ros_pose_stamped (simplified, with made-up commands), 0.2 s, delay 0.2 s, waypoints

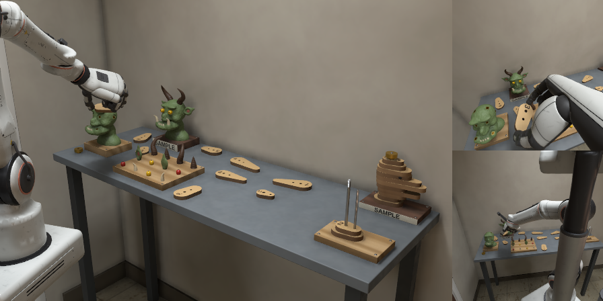R 649 84 1086, 51 38 -77, 59 -81 -1, 49, tips 21 16 177, 22 111 178, 9 63 92, -15 60 81, -31 59 74. Base. Camera -758 -809 1513, 89 30 -35, 32 -95 -1
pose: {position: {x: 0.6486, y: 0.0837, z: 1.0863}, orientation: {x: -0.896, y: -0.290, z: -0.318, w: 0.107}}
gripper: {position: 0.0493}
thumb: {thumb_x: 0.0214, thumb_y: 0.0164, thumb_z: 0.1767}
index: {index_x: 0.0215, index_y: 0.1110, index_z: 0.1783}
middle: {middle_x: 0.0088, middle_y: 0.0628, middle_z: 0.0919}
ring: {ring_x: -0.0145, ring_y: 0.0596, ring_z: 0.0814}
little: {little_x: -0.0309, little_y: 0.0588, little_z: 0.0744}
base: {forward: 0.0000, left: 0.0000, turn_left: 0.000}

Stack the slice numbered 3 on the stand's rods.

pose: {position: {x: 0.6480, y: 0.0722, z: 1.0976}, orientation: {x: -0.876, y: -0.341, z: -0.317, w: 0.124}}
gripper: {position: 0.0345}
thumb: {thumb_x: 0.0216, thumb_y: 0.0234, thumb_z: 0.1762}
index: {index_x: 0.0214, index_y: 0.1046, index_z: 0.1775}
middle: {middle_x: 0.0088, middle_y: 0.0623, middle_z: 0.0926}
ring: {ring_x: -0.0143, ring_y: 0.0594, ring_z: 0.0813}
little: {little_x: -0.0300, little_y: 0.0584, little_z: 0.0748}
base: {forward: 0.0005, left: -0.0001, turn_left: 0.000}
